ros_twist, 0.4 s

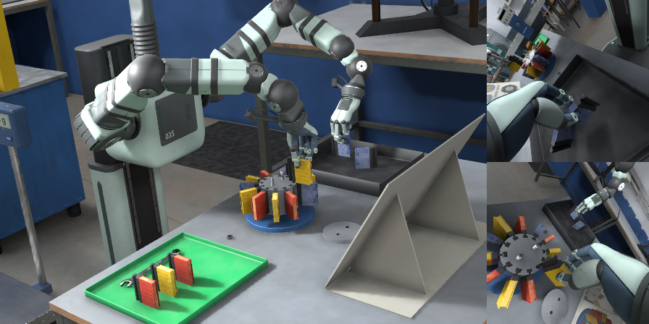R 526 -15 158, 0 -11 -99, -7 99 -11, 7, tips 13 31 104, 18 52 104, 3 50 103, -8 34 56. L 426 341 79, 0 11 -99, 3 99 11, 7, tips 12 -28 104, 19 -48 105, 5 -48 105, -8 -36 47. Base. Camera 1416 -1276 784, -60 71 -37, 79 61 -9

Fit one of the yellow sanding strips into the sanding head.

right_twist: {linear: {x: 0.000, y: 0.000, z: -0.001}, angular: {x: 0.00, y: 0.00, z: 0.00}}
right_gripper: {position: 0.000}
right_thumb: {thumb_x: 0.000, thumb_y: 0.000, thumb_z: 0.000}
right_index: {index_x: 0.000, index_y: 0.000, index_z: 0.000}
right_middle: {middle_x: 0.000, middle_y: 0.000, middle_z: 0.000}
right_ring: {ring_x: 0.000, ring_y: 0.000, ring_z: 0.000}
left_twist: {linear: {x: 0.000, y: 0.002, z: -0.047}, angular: {x: 0.00, y: 0.00, z: 0.00}}
left_gripper: {position: 0.000}
left_thumb: {thumb_x: 0.000, thumb_y: 0.000, thumb_z: 0.000}
left_index: {index_x: 0.000, index_y: 0.000, index_z: 0.000}
left_middle: {middle_x: 0.000, middle_y: 0.000, middle_z: 0.000}
left_ring: {ring_x: 0.000, ring_y: 0.000, ring_z: 0.000}
cmd_vel: {linear: {x: 0.000, y: 0.000}, angular: {z: 0.000}}
